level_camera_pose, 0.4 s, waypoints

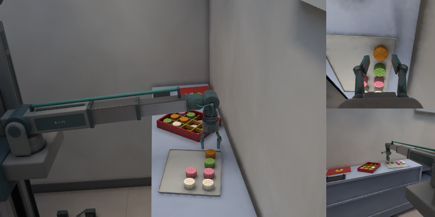R 162 873 1383, 0 100 0, 100 0 -7, 58. Base. Camera 938, -3 44 90, 100 6 0
R541718596500600500600500493058 B500500500

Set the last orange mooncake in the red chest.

R541724596500600500600500493058 B500499500
